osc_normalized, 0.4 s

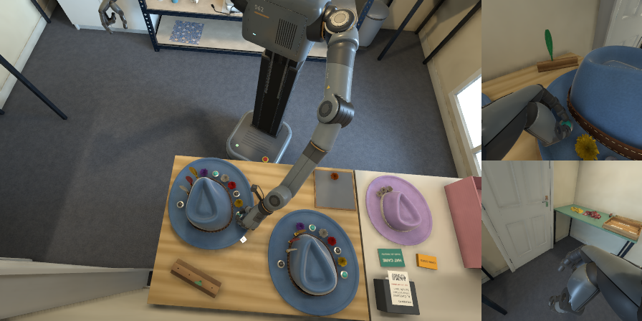R 292 -671 1130, 25 44 -86, 77 -63 -10, 31, tips 17 14 123, 26 79 125, 6 44 75, -13 40 67. L 714 192 892, -6 -51 -86, -99 -10 13, 0, tips 17 -32 124, 24 -54 123, 6 -44 74, -13 -41 67. Base. Camera 912 257 1963, -36 -16 -92, -48 88 4

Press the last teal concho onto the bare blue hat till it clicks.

[-0.002, -0.001, -0.001, 0.000, 0.000, 0.000, 0.34, 0.000, 0.000, 0.000, 0.000, 0.000, 0.000, 0.000, 0.000, 0.000, 0.000, 0.000, 0.000, -0.001, -0.001, -0.040, -0.001, 0.007, 0.005, 1.00, 0.005, -0.030, -0.007, -0.002, 0.037, -0.011, 0.000, 0.000, -0.021, 0.000, 0.003, -0.018, 0.000, 0.000, 0.000]
